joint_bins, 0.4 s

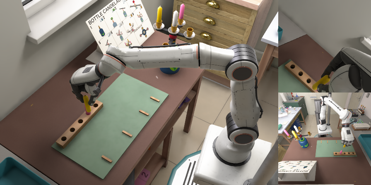R joints -16 9 91 -28 53 12, 681 159 967, 1 2 -100, 100 -4 1, 4, tips 20 49 176, 22 85 178, 9 64 89, -14 61 79, -31 60 72. Torso joints 321. Camera 188 834 1934, 24 -62 -75, -93 -37 1

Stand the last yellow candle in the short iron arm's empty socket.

152 94 149 132 142 109 0 128 128 128 128 128 128 128 128 128 128 128 128 128 128 128 128
